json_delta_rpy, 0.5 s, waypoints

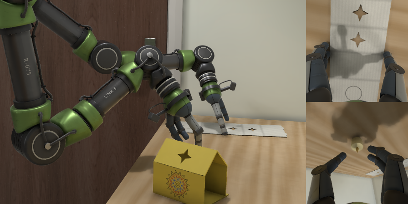R 528 -158 70, 39 11 -91, -28 96 0, 51, tips 0 -35 145, 12 33 146, -12 33 146. L 769 147 17, 36 -12 -93, -40 -92 -4, 126, tips 0 75 145, 12 -74 147, -12 -74 146. Base. Camera 50 -1377 465, 29 93 -22, 96 -29 2

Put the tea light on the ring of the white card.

{"right": {"position": {"x": 11.9, "y": 4.8, "z": -44.0}, "rotation": {"roll": 0.1, "pitch": -0.3, "yaw": 0.2}, "grip": 0.43, "thumb": {"thumb_x": 0.0, "thumb_y": -1.8, "thumb_z": 0.1}, "index": {"index_x": 0.0, "index_y": 1.4, "index_z": 0.0}, "middle": {"middle_x": 0.0, "middle_y": 1.4, "middle_z": 0.0}}, "left": {"position": {"x": 0.0, "y": 0.0, "z": -6.0}, "thumb": {"thumb_x": 0.0, "thumb_y": -0.1, "thumb_z": 0.0}, "middle": {"middle_x": 0.0, "middle_y": 0.1, "middle_z": 0.0}}, "base": {"forward": 0.0, "left": 0.1, "turn_left": 0.0}}
